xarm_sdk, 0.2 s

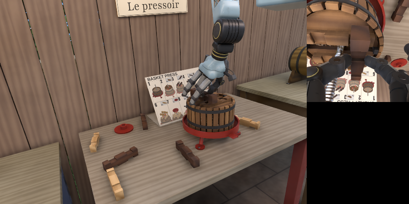R 409 -207 245, 35 -21 -91, 51 86 0, 21, tips 0 -23 174, 30 95 176, 0 21 176, -30 95 177. Camera 120 602 525, 55 -76 -34, -83 -55 -9
arm.set_servo_cartesian([408.9, -206.8, 245.0, -179.7, 24.3, 149.6])
arm.set_gripper_position(117)
arm.move_thumb(0.0, -23.2, 174.3)
arm.move_index(30.3, 94.5, 175.9)
arm.move_middle(0.0, 21.0, 176.4)
arm.move_ring(-30.3, 94.9, 176.5)

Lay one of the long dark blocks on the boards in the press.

arm.set_servo_cartesian([409.3, -212.2, 241.9, -180.6, 25.8, 149.5])
arm.set_gripper_position(33)
arm.move_thumb(0.0, 3.2, 162.6)
arm.move_index(30.3, 94.7, 176.0)
arm.move_middle(0.0, -19.2, 155.3)
arm.move_ring(-30.3, 94.8, 176.6)
